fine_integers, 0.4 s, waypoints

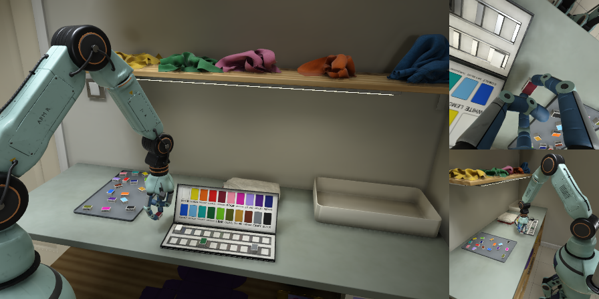R 392 -191 878, 1 1 -100, 3 100 1, 34, tips 0 28 102, 21 11 147, -20 11 147. Base. Camera -494 -592 1476, 91 20 -36, 22 -98 2
39212,-19111,87794,436,31358,109,3417,0,2828,10247,2106,1099,14675,-2029,1128,14738,0,0,0

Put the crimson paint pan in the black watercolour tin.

38499,-33888,87724,-701,31375,14,1953,0,2832,10222,1101,989,14367,-985,1013,14418,-5,-22,0
